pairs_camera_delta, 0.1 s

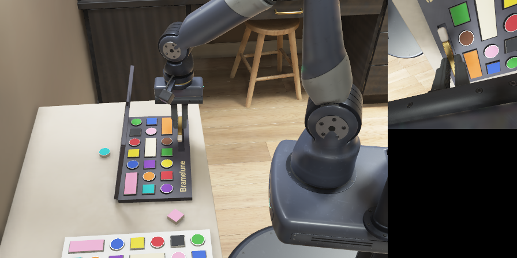R -34 -16 1154, 1 77 64, -100 1 0, 10. Base. Camera 781, -1 -77 -64

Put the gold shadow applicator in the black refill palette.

position x=+2 y=+11 z=+8 rotation rx=+0.0 ry=-1.3 rz=-1.1 grip=-2
